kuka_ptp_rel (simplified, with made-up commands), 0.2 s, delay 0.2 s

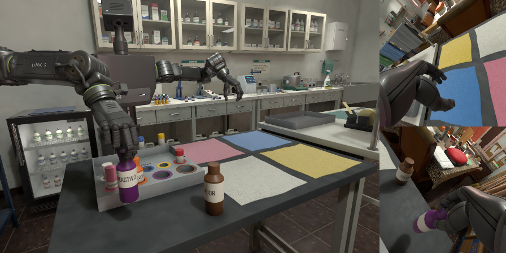R joints 94 46 -97 84 73 -54 35, 648 -228 170, 0 0 -100, 98 17 0, 17, tips 12 24 104, 20 53 105, 4 53 105, -8 36 47, -18 35 43. L joints 117 104 -105 137 64 -80 54, 380 399 212, 0 0 -100, -94 -34 0, 42, tips 12 -12 104, 20 -67 105, 5 -67 105, -9 -33 56, -18 -33 50. Torso joints 713. Base. Camera 1075 -366 327, -78 57 -23, 60 80 -4

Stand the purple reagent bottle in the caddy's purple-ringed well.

R: PTP_REL {A1 0.18, A2 -2.93, A3 -0.64, A4 1.16, A5 -2.09, A6 -1.02, A7 4.74}
R: GRIP(2.6)
L: PTP_REL {A1 -0.23, A2 0.13, A3 -0.36, A4 0.09, A5 -0.45, A6 0.40, A7 0.14}
L: GRIP(42.0)
SET_torso({t1 2.6})
